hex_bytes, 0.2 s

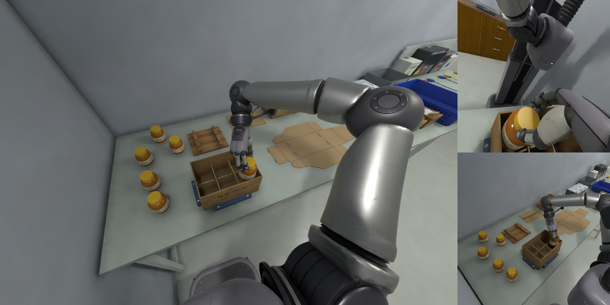R 60 382 285, 30 95 -12, -41 1 -91, 33, tips 12 15 104, 20 61 105, 4 61 105, -8 36 47. Base. Camera 1354, 0 76 65, 100 0 0

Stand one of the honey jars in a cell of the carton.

79280593C800800800C40800800800800800800800800800800800800800800800
